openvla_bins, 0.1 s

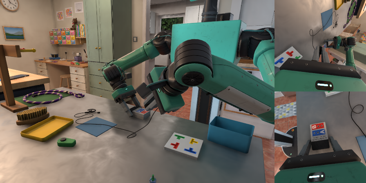R -10 91 755, 52 84 -15, -59 23 -78, 66. L 35 40 495, -36 46 81, -30 -88 37, 9. Camera 318, 1 -96 -28

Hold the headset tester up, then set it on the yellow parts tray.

128 128 128 128 128 128 61 128 128 128 128 128 128 1
